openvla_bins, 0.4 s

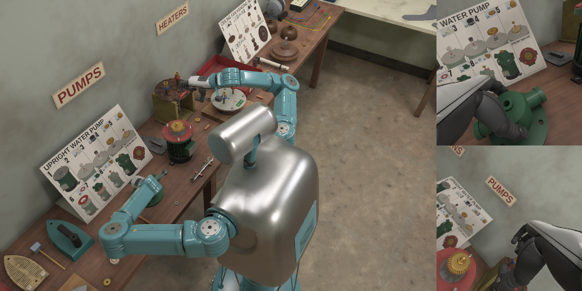R -122 -210 1558, -40 50 77, -85 -52 -10, 32, tips 16 14 109, 16 80 109, 6 43 75. L -310 185 1593, 16 41 90, 88 35 -32, 74, tips 16 -2 125, 21 -90 126, 4 -92 125. Base. Camera 1347, 0 -67 -74

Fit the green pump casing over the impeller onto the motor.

128 128 128 128 128 128 87 128 128 128 128 128 128 128 128 128 128 126 126 128 128 128 152 128 117 124 128 137 126 128 134 127 128 128 128
